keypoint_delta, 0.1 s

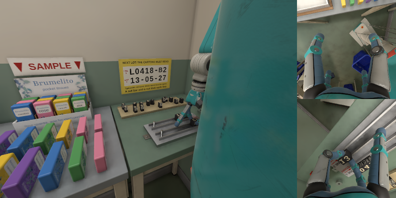R 182 243 381, 0 100 0, -40 0 92, 18, tips 0 -15 122, 85 0 117, 0 16 123, -85 0 118. L -351 -61 -95, 0 100 0, 50 0 86, 126, tips 0 73 123, 73 0 123, 0 -73 123, -73 0 123. Base. Head -60 22. Camera 285, 0 37 93, 100 0 0

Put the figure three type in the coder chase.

R500502500495500515507500486t500504498i501500499m500493497r501500500 L500500500500500500500500500 B500500500
